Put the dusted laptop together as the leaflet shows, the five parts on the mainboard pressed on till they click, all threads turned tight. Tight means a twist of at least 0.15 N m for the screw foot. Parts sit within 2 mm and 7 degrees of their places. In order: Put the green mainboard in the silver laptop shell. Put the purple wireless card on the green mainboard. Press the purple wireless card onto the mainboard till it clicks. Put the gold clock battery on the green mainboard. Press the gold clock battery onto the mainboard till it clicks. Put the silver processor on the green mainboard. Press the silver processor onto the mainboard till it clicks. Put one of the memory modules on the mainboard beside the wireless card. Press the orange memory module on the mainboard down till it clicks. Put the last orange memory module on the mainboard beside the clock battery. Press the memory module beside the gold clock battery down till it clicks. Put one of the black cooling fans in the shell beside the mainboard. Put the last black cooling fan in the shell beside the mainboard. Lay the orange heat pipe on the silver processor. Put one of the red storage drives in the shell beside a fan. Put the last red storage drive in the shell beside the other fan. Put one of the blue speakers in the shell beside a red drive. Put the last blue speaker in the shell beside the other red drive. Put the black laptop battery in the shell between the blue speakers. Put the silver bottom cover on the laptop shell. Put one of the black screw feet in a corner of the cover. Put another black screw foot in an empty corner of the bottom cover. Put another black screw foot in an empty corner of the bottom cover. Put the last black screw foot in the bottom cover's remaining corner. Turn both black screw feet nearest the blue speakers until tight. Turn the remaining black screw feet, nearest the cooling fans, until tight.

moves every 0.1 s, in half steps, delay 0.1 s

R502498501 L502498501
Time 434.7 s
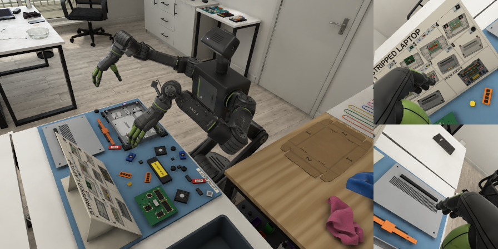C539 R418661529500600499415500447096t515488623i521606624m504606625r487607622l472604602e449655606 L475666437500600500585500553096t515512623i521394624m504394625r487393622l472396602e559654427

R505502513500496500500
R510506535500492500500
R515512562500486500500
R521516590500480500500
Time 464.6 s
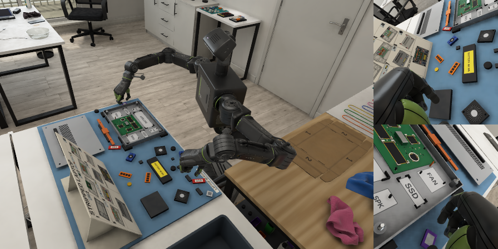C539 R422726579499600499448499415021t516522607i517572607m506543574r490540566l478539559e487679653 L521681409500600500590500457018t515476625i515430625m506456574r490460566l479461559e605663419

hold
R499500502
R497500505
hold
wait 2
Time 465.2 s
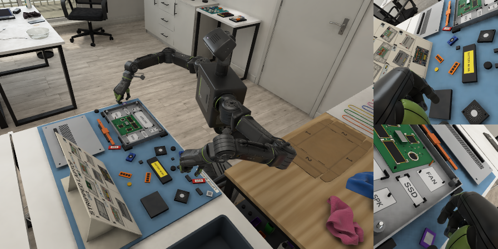C539 R421727580499600499448499415021t516522607i517572607m506543574r490540566l478539559e487679653 L521681409500600500590500457018t515476625i515430625m506456574r490460566l479461559e605663419

R500510502
R501522504502500500500
R501526504
R500524502
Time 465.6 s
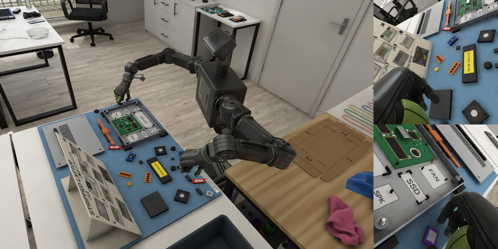C539 R422730580499600500448500415021t516522607i517572607m506543574r490540566l478539559e488680653 L521681409500600500590500457018t515476625i515430625m506456574r490460566l479461559e605663419

R500514502
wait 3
Ri500500501
R500502500
hold
hold
Ri499501501
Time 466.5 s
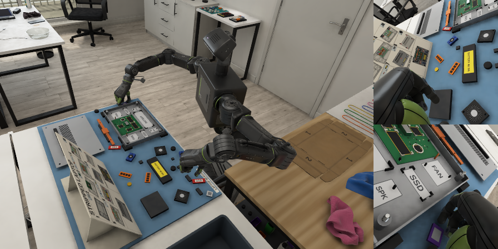C539 R422732580499600500448499415020t516522607i517571607m506543574r490540566l478539559e488681653 L521681409500600500590500457018t515476625i515430625m506456574r490460566l479461559e605663419

hold
Rt501505500i500496501
hold
Ri501495500
Ri501495500
Rt500502500i500495500
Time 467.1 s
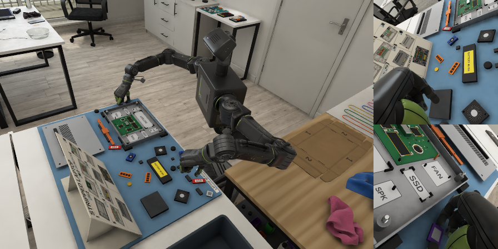C539 R421732580499600500448499415014t517526607i517568608m506543574r490540566l478539559e488681653 L521681409500600500590500457018t515476625i515430625m506456574r490460566l479461559e605663419

Ri500497500
Rt500499499i500498499
Rt500500499i500497499m500500498r500500497l501500498
R501502504m500500497
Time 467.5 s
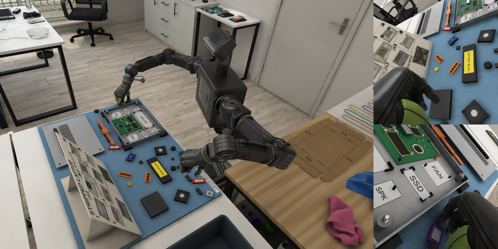C539 R422732580499600500448500415014t517526606i517566607m506543574r490540565l478539559e488681653 L521681409500600500590500457018t515476625i515430625m506456574r490460566l479461559e605663419

R500494502t500503499i500497499m500500497r500500497l501500497
R500484502m500500497r500500497
R500470500i500497499m500500497r500500497l500500498
R500460500m500500497l500500498
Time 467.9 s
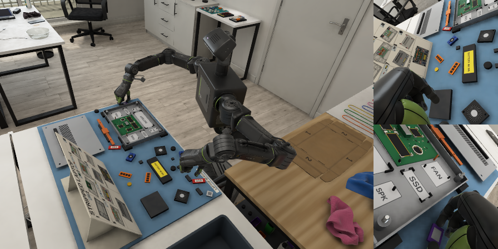C539 R422730580499600500448500415013t517527606i517566608m506543570r490540562l479539556e488681653 L521681409500600500590500457018t515476625i515430625m506456574r490460566l479461559e605663419

R498452500r500501498l500501498
R500452498m500501498
R506450480500502500500e490482494
R512452456500508500500e482482486
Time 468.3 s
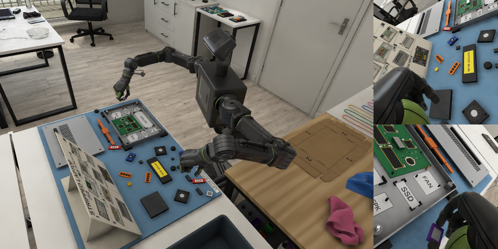C539 R422720580499600500448500415013t517527606i517566608m506544567r490541560l479540554e487678653 L521681409500600500590500457018t515476625i515430625m506456574r490460566l479461559e605663419

R523466425500516500500e471490472
R534484398500520498500e459496456
R536494383500522498500e449500440
R537498378500524500500e446504428
